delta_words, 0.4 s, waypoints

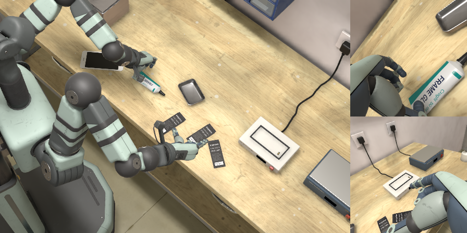R 95 1545 736, 17 58 80, 95 13 -29, 61, tips 13 -11 103, 13 89 104, 5 37 62, -9 34 56. L -48 1751 1077, -1 100 -10, -67 -8 -74, 31, tips 12 -9 91, 13 -70 92, 5 -37 63, -8 -34 55. Camera 1794, 3 89 46, 100 -3 0

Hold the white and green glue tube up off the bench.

R right 1 close 1t500500500i500500500m500500500r500500500 L right 23 down 15 near 25 tipnear 3 tipleft 3t500500500i500500500m500500500r500500500
